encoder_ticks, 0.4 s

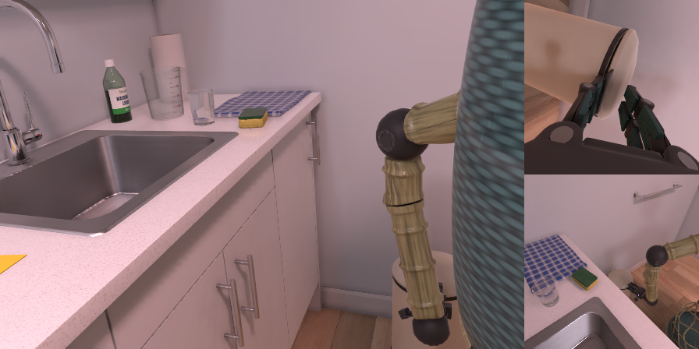R joints 71 -8 -4 87 -128 -83 103, 611 -329 375, 67 -69 -27, 19 -19 96, 38. Torso joints 563. Camera -193 500 1209, 86 -36 -36, -41 -91 -9
2859,1955,2008,3037,590,1104,3219,38,563

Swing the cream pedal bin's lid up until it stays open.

2959,1960,2013,3156,559,1162,3241,27,564
